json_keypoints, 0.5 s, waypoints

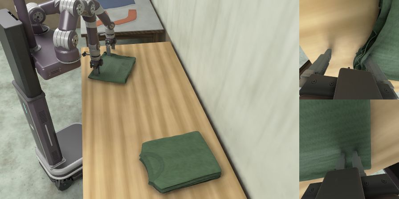R 309 -30 821, 0 0 -100, -80 -60 1, 20. L 554 150 822, -1 0 -100, -81 -59 1, 93. Base. Camera -454 -1396 1955, 51 54 -67, 75 -66 4
{"right": {"points": [309.8, -29.9, 940.6, 325.3, -18.6, 820.5, 293.5, -42.1, 820.7]}, "left": {"points": [554.4, 150.4, 941.5, 508.1, 116.9, 821.9, 599.1, 183.3, 821.1]}, "base": [0.0, 0.0, 0.000]}

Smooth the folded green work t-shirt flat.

{"right": {"points": [309.7, -30.2, 937.9, 324.9, -19.2, 817.7, 293.1, -42.7, 818.1]}, "left": {"points": [557.9, 151.0, 940.2, 511.8, 117.7, 820.5, 602.7, 184.1, 819.9]}}
